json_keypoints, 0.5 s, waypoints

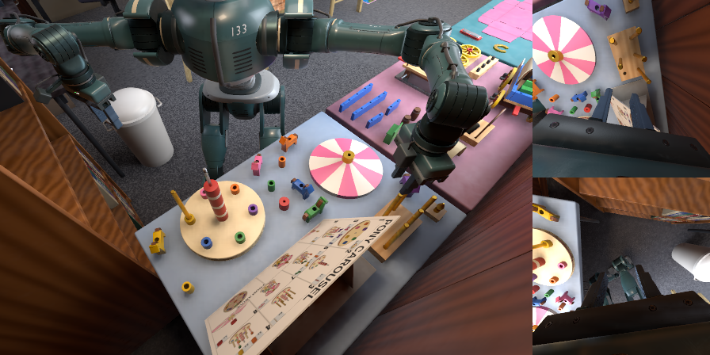R 320 -277 248, 0 0 -100, -42 -91 0, 49. L 475 449 256, 1 0 -100, 97 23 0, 32. Base. Camera 813 203 750, -55 -7 -83, -8 100 -3
{"right": {"points": [320.4, -277.6, 368.4, 334.8, -246.1, 248.5, 306.1, -308.8, 248.4]}, "left": {"points": [473.9, 449.7, 375.7, 499.8, 455.4, 255.8, 449.4, 443.3, 255.6]}, "base": [0.0, 0.0, 0.000]}

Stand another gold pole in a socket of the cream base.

{"right": {"points": [320.4, -277.4, 368.6, 334.8, -245.9, 248.6, 306.1, -308.6, 248.6]}, "left": {"points": [458.4, 480.4, 321.5, 484.1, 486.4, 201.6, 433.7, 474.5, 201.3]}, "base": [-0.2, 0.0, 0.000]}
